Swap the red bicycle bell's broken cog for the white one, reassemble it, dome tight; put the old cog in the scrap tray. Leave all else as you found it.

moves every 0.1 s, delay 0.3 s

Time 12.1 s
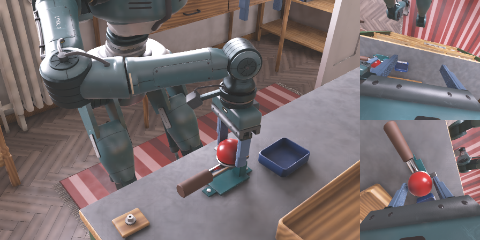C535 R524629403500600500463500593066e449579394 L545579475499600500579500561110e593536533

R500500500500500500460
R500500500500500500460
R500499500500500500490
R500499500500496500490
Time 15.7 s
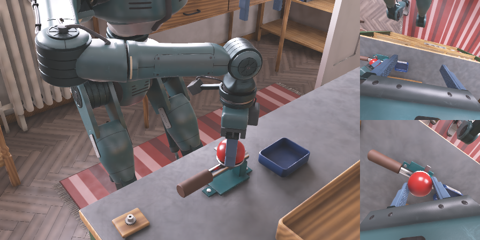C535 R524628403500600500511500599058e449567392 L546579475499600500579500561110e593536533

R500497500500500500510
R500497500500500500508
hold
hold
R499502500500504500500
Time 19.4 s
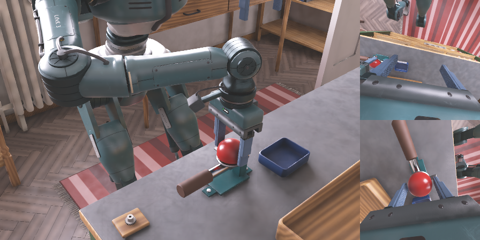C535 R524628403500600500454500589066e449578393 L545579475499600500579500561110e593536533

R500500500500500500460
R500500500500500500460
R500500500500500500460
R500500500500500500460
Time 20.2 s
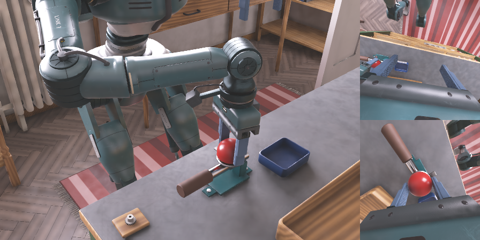C535 R524628403500600500464500593058e449578394 L545579475499600500579500561110e593536533

R500500500500443500500
R500500500500443500500
R500500500500444500500
R500500500500444500500
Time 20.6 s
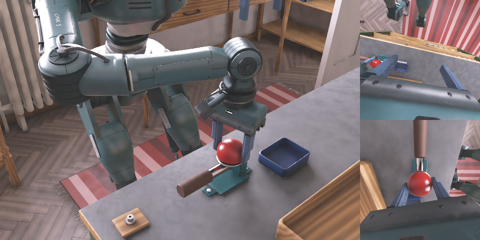C535 R524628403500600500415500553058e449576393 L545579475499600500579500561110e593536533

R500499500500444500500
R500499500500444500500
R500499500500443500500
R500499500500443500500
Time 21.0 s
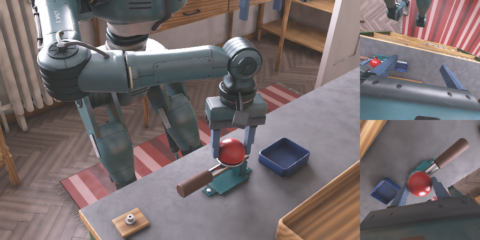C535 R524628403500600500404500473058e449574393 L545579475499600500579500561110e593536533

R500499500500444500500
R500499500500444501500
R500499500500444501500
R500499500500443500500
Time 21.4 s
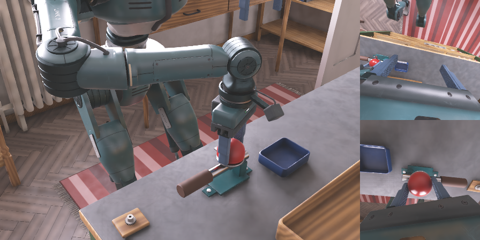C535 R524628403500600500456500410058e449572392 L545579475499600500579500561110e593536533

R500499500501443500500
R500499500500444500500
R500499500500443500500
R500499500501444500500
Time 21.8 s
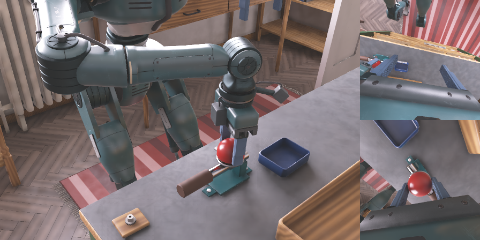C535 R524628403500600500536500407058e449571392 L546579475499600500579500561110e593536533

R500498500501444500500
R500498500500443501500
R500498500500444501500
R500498500500444500500
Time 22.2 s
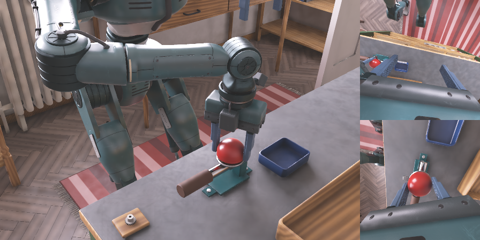C535 R524628403500600500594500465058e449569392 L545579475499600500579500561110e593536533

R500498500500444500500
R500498500500443501500
R500498500500443500500
R500498500500443500500
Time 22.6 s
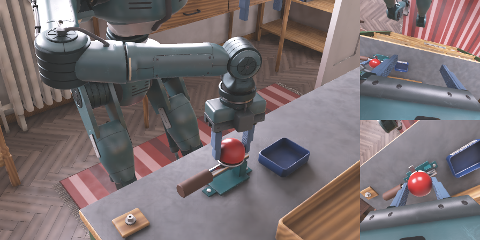C535 R524628403500600500589500545058e449568392 L546579475499600500579500561110e593536533

R500498500500448500500
R500498500500467500500
hold
hold
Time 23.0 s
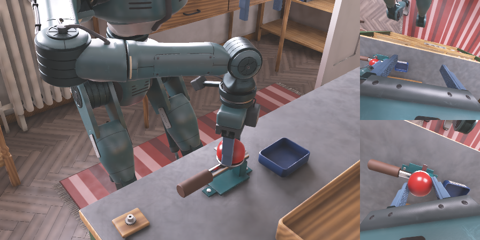C535 R524628403500600500526500597058e449567391 L546579475499600500579500561110e593536533

hold
R500498500500500500510
R500498500500500500508
hold
hold
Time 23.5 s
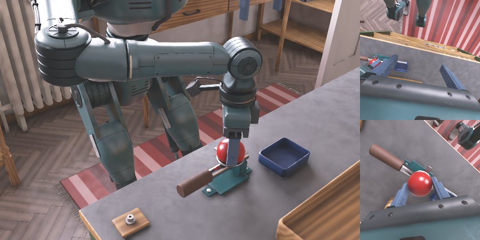C535 R524628403500600500507500600058e449567391 L546579475499600500579500561110e593536533

R500501500500512500500
R500501500500535500500
R500500500500551500500
R500500500500555500500
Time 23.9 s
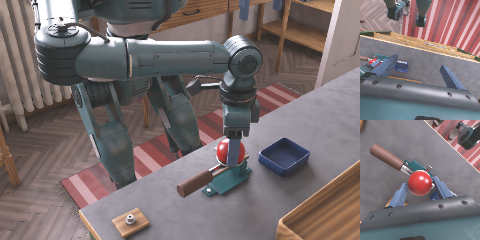C535 R524627403500600500507500600066e449566391 L545579475499600500579500561110e593536533

R500500500500556500500e501498500
R499501500500557501500
R500500500500557500500
R500500501500556500500
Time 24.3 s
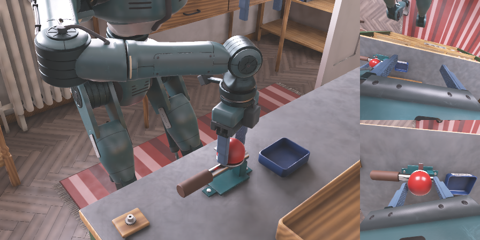C535 R524627403500600500565500576066e449567392 L545579475499600500579500561110e593536533

R500500500500557500500
R500501500500557500500
R500501500500557500500
R500500500500556500500
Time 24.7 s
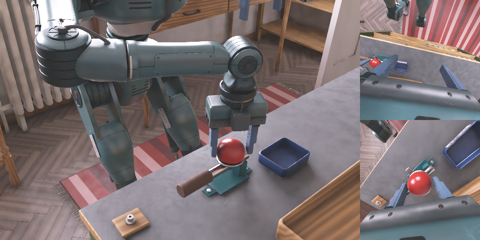C535 R524628403500600500600500503066e449567392 L545579475499600500579500561110e593536533

R500500500499556500500
R500500500499557500500
R500500500500556500500
R500500500500556500500
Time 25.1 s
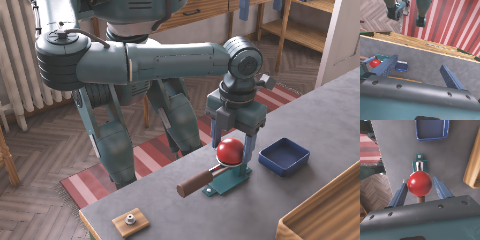C535 R524628403500600500569500428066e449569392 L545579475499600500579500561110e593536533

R500500500500556500500
R500500500500557500500
R500500500500557500500
R500501500500557500500
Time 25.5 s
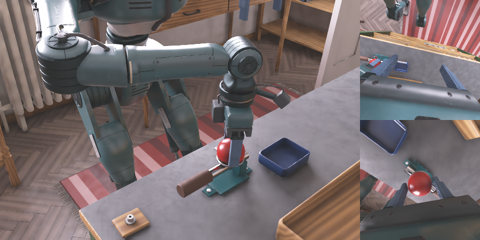C535 R524628403500600500493500400066e449571392 L545579475499600500579500561110e593536533

R500501500499556500500
R500500500499556500500
R500500500500557500500
R500500500500556500500
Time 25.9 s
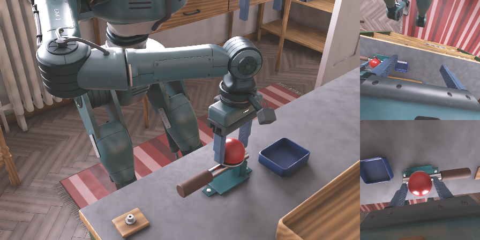C535 R524628403500600500421500439066e449573392 L545579475499600500579500561110e593536533

R500500500500557500500
R500500500500556500500
R499501500500556500500
R500500500500557500500e500503501
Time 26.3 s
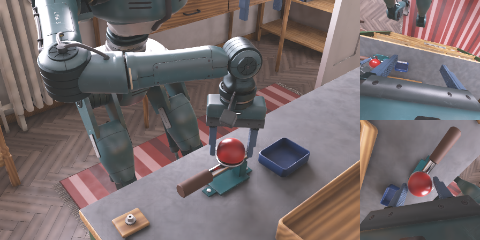C535 R524628403500600500402500518066e449575393 L545579475499600500579500561110e593536533

R500500500500544500500
R500500500500522500500
hold
hold
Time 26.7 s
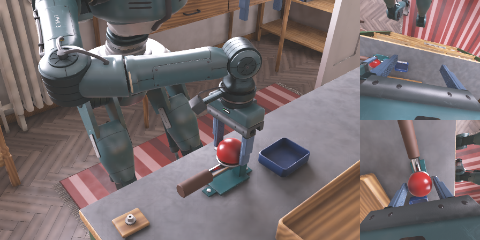C535 R524628403500600500447500585066e449577393 L545579475499600500579500561110e593536533

R500500500500500500460
R500500500500500500460
R500500500500500500460
R500500500500499500490
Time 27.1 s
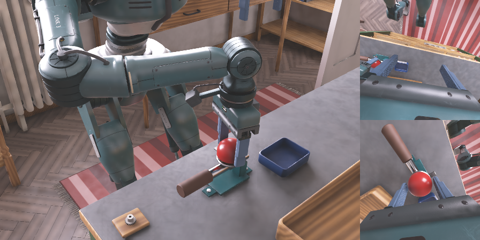C535 R524628403500600500464500593066e449578393 L545579475499600500579500561110e593536533

R500500500500496500490
R500500500500477500490
R500500500500456500500
R500500500500446500500
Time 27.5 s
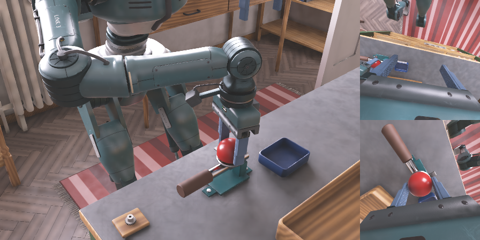C535 R524628403500600500464500593058e449578393 L545579475499600500579500561110e593536533

R500500500500443500500
R500499500500443500500
R500499500500444500500
R500499500500444500500
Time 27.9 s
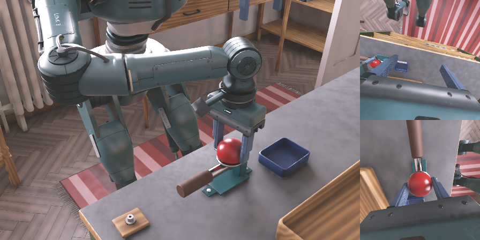C535 R524628403500600500422500562058e449576393 L545579475499600500579500561110e593536533

R500499500500444500500
R500499500500444500500
R500499500500443500500
R500499500500444501500
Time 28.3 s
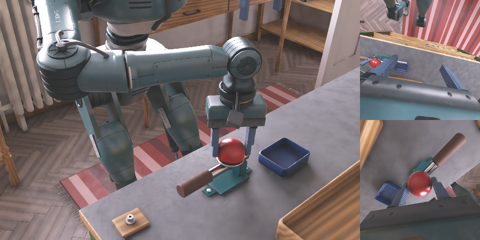C535 R524628403500600500401500483058e449574393 L545579475499600500579500561110e593536533

R500499500500444501500
R500499500500444500500
R500499500500443500500
R500499500500444500500
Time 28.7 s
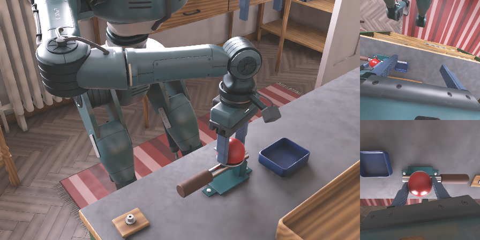C535 R524628403500600500446500416058e449572392 L545579475499600500579500561110e593536533

R500499500500444500500
R500498500500443500500
R500498500500443500500
R500498500500444500500
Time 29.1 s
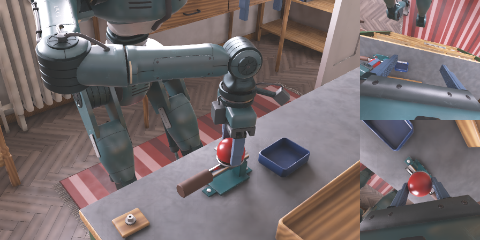C535 R524628403500600500526500403058e449570392 L545579475499600500579500561110e593536533

R500498500500443500500
R500498500500443500500
R500498500500444500500
R500498500500444500500
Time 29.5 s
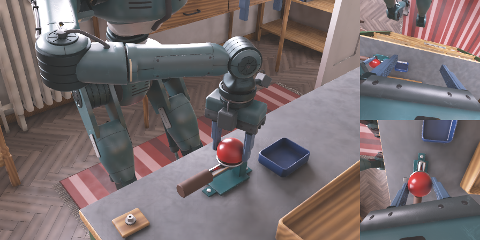C535 R524628403500600500589500455058e449569392 L546579475499600500579500561110e593536533

R500498500500443500500
R500498500500443500500
R500498500500444500500
R500498500500443501500
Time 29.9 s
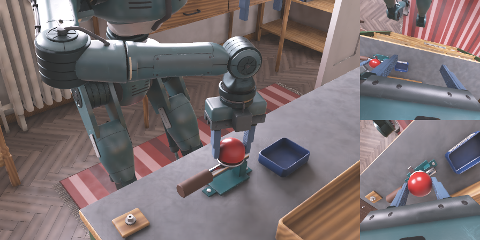C535 R524628403500600500593500536058e449568392 L545579475499600500579500561110e593536533

R500498500500447501500
R500498500500467500500
R500498500500488500500
hold
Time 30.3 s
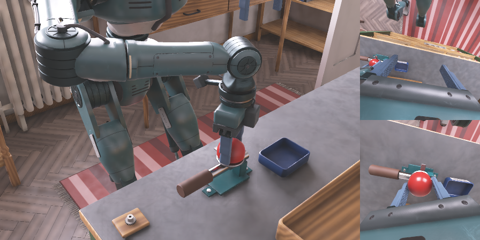C535 R524628403500600500536500593058e449567391 L545579475499600500579500561110e593536533

hold
R501498500500500500510
R500498500500500500508
R500498500
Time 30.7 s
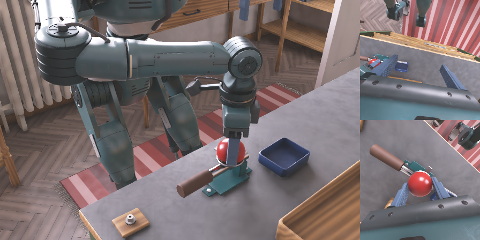C535 R524628403500600500507500600058e449566391 L546579475499600500579500561110e593536533

hold
R500501500500504500500
R500501501500523500500
R500501501500543500500
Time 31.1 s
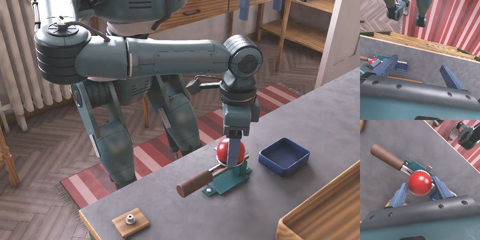C535 R524627403500600500507500600066e449566391 L545579475499600500579500561110e593536533

R500500500500553500500
R500500500500555500500
R500500500500556500500
R499501500500555500500
